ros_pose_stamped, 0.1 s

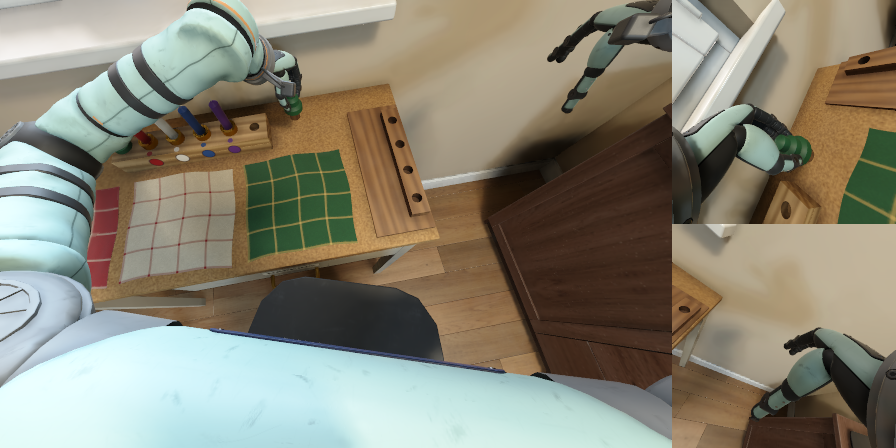R 519 -280 984, 0 0 -100, 100 0 0, 81, tips 13 -10 103, 18 89 104, 3 90 105. L 541 157 887, 1 0 -100, -98 20 0, 24, tips 13 -21 105, 18 -58 105, 3 -56 105. Base. Head 7 59. Camera 167 8 1259, 31 7 -95, 12 -99 -3
right_pose: {position: {x: 0.5194, y: -0.2803, z: 0.9839}, orientation: {x: -0.707, y: -0.707, z: 0.001, w: 0.001}}
right_gripper: {position: 0.0806}
right_thumb: {thumb_x: 0.0126, thumb_y: -0.0103, thumb_z: 0.1033}
right_index: {index_x: 0.0178, index_y: 0.0890, index_z: 0.1043}
right_middle: {middle_x: 0.0034, middle_y: 0.0896, middle_z: 0.1053}
left_pose: {position: {x: 0.5413, y: 0.1568, z: 0.8870}, orientation: {x: -0.632, y: 0.775, z: -0.001, w: 0.003}}
left_gripper: {position: 0.0238}
left_thumb: {thumb_x: 0.0127, thumb_y: -0.0208, thumb_z: 0.1046}
left_index: {index_x: 0.0178, index_y: -0.0580, index_z: 0.1053}
left_middle: {middle_x: 0.0035, middle_y: -0.0563, middle_z: 0.1051}
base: {forward: 0.0000, left: 0.0000, turn_left: 0.000}
head: {pan: 0.127, tilt: 1.033}

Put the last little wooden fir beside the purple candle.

right_pose: {position: {x: 0.5194, y: -0.2802, z: 0.9840}, orientation: {x: -0.707, y: -0.707, z: 0.001, w: 0.000}}
left_pose: {position: {x: 0.5383, y: 0.1891, z: 0.8860}, orientation: {x: -0.681, y: 0.732, z: 0.000, w: 0.006}}
left_gripper: {position: 0.0086}
left_thumb: {thumb_x: 0.0126, thumb_y: -0.0309, thumb_z: 0.1026}
left_index: {index_x: 0.0180, index_y: -0.0526, index_z: 0.1041}
left_middle: {middle_x: 0.0040, middle_y: -0.0516, middle_z: 0.1036}
